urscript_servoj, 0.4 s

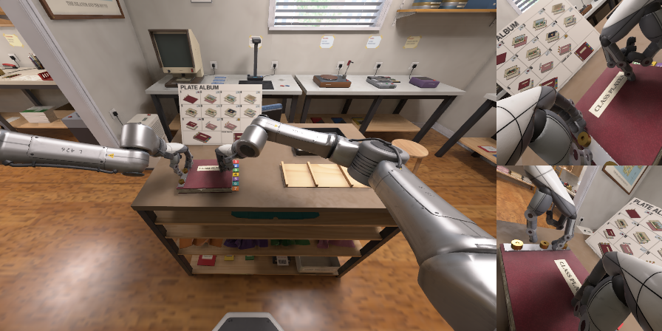R joints 72 31 -64 86 -118 51 -146, 633 108 43, 0 18 -98, 76 63 12, 0, tips 22 48 87, 18 54 135, 7 47 80, -11 44 72. L joints 90 76 -110 122 46 -36 72, 628 262 54, -1 0 -100, -95 32 1, 34, tips 15 -26 134, 25 -76 135, 7 -76 135, -11 -44 71. Torso joints 690. Base. Head 0 42. Camera 137 1 516, 74 0 -67, 0 -100 0
servoj([1.2617, 0.5454, -1.1215, 1.5068, -2.0630, 0.8939, -2.5464]) # right
rq_move(255) # right
set_thumb([0.022, 0.048, 0.087]) # right
set_index([0.018, 0.054, 0.135]) # right
set_middle([0.007, 0.047, 0.080]) # right
set_ring([-0.011, 0.044, 0.072]) # right
servoj([1.5739, 1.3311, -1.9281, 2.1279, 0.7944, -0.6348, 1.2574]) # left
rq_move(172) # left
set_thumb([0.015, -0.026, 0.134]) # left
set_index([0.025, -0.076, 0.135]) # left
set_middle([0.007, -0.076, 0.135]) # left
set_ring([-0.011, -0.044, 0.071]) # left
set_torso([0.690])
set_base([0.000, 0.000, 0.0000])
set_head([0.0007, 0.7317])

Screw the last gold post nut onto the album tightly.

servoj([1.2550, 0.5380, -1.1279, 1.4923, -2.0636, 0.8890, -2.5538]) # right
set_index([0.015, 0.066, 0.138]) # right
set_middle([0.006, 0.047, 0.080]) # right
set_ring([-0.011, 0.043, 0.072]) # right
servoj([1.5519, 1.1390, -1.8166, 2.1654, 0.8666, -1.3638, 2.1363]) # left
rq_move(193) # left
set_thumb([0.015, -0.030, 0.134]) # left
set_index([0.025, -0.071, 0.135]) # left
set_middle([0.007, -0.071, 0.135]) # left
set_ring([-0.011, -0.043, 0.071]) # left
set_base([0.000, 0.000, 0.0001])
set_head([0.0035, 0.7329])
